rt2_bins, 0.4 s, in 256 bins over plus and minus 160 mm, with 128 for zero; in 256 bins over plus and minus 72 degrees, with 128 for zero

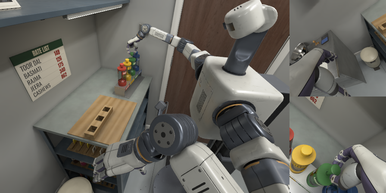R 527 -666 1143, 1 1 -100, 100 -8 1, 22, tips 17 27 124, 24 64 125, 7 64 125, -10 43 56, -22 42 51. L 400 310 1185, 0 0 -100, -100 0 0, 96, tips 15 12 123, 21 -106 124, 4 -106 125, -13 -107 122, -28 -104 102. Base. Camera 350 499 1589, 2 -79 -61, -99 -9 7

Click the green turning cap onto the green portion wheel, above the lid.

0 128 128 126 128 128 128 234 128 128 128 128 128 128 128 128 128 128 128 128 128 128 128 128 128 128 128 128 128 0 128 128 128 128 128 128 128 128 128 128 128 128 128 128 128 128 128 128
